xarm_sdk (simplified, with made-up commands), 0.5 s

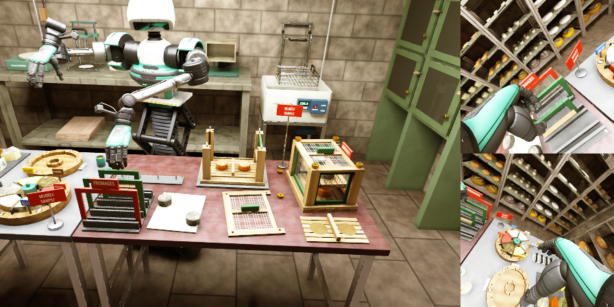R 521 -204 411, 0 0 -100, 100 -1 0, 96, tips 15 -12 123, 21 106 124, 4 106 125, -13 107 122, -28 104 102. L 687 184 197, -1 0 -100, -99 -16 0, 28, tips 15 -25 124, 21 -68 125, 3 -68 125, -13 -69 122, -28 -71 110. Base. Camera 1508 832 766, -85 -24 -47, -28 96 3
right.set_servo_cartesian([520.8, -204.1, 411.1, -180.0, -0.1, 89.5])
right.set_gripper_position(850)
right.move_thumb(14.9, -12.0, 123.1)
right.move_index(21.1, 105.6, 124.2)
right.move_middle(3.9, 106.3, 125.3)
right.move_ring(-12.5, 106.7, 121.6)
right.move_little(-28.2, 104.4, 102.2)
left.set_servo_cartesian([686.5, 184.5, 197.0, 179.7, 0.2, -81.0])
left.set_gripper_position(251)
left.move_thumb(15.5, -24.9, 124.0)
left.move_index(20.7, -67.9, 124.8)
left.move_middle(3.5, -68.5, 125.4)
left.move_ring(-13.0, -69.1, 121.9)
left.move_little(-27.8, -70.8, 109.5)
base.move(0.0, 0.0, 0.0)

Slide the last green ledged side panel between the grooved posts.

right.set_servo_cartesian([520.3, -203.6, 411.2, -180.0, -0.1, 89.5])
left.set_servo_cartesian([688.7, 184.2, 196.1, 180.3, 0.1, -81.2])
left.move_thumb(15.5, -25.0, 124.5)
left.move_ring(-12.9, -69.0, 122.0)
left.move_little(-27.7, -70.9, 109.5)
base.move(0.0, -0.2, 0.0)
